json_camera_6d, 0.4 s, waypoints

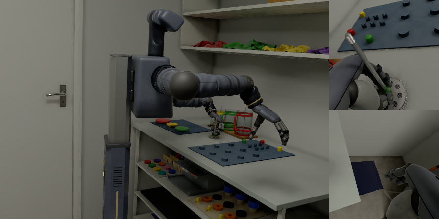R 382 110 1278, -6 98 18, 95 11 -28, 96, tips 15 -12 123, 21 106 124, 4 106 125, -13 107 122, -28 104 102. L 318 151 2177, -22 97 -10, -83 -14 53, 8, tips 15 -35 123, 24 -57 125, 6 -58 125, -10 -43 56, -22 -42 51. Base. Camera 565, 5 -98 -19
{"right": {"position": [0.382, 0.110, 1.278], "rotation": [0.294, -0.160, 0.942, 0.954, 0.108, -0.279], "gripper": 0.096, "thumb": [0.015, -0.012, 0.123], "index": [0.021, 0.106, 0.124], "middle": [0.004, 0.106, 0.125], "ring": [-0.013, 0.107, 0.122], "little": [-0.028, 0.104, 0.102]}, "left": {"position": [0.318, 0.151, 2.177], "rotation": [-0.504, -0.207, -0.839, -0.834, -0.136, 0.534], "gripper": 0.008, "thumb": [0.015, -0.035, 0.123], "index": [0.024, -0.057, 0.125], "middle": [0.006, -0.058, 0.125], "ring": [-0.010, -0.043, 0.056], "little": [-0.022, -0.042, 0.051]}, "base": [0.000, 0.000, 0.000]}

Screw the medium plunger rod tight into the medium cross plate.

{"right": {"position": [0.382, 0.110, 1.278], "rotation": [0.294, -0.160, 0.943, 0.954, 0.108, -0.279], "gripper": 0.096, "thumb": [0.015, -0.012, 0.123], "index": [0.021, 0.106, 0.124], "middle": [0.004, 0.106, 0.125], "ring": [-0.013, 0.107, 0.122], "little": [-0.028, 0.104, 0.102]}, "left": {"position": [0.318, 0.149, 2.177], "rotation": [-0.452, -0.202, -0.869, -0.866, -0.135, 0.482], "gripper": 0.015, "thumb": [0.016, -0.031, 0.124], "index": [0.024, -0.061, 0.125], "middle": [0.007, -0.063, 0.125], "ring": [-0.010, -0.042, 0.056], "little": [-0.021, -0.041, 0.051]}, "base": [0.000, 0.000, 0.000]}
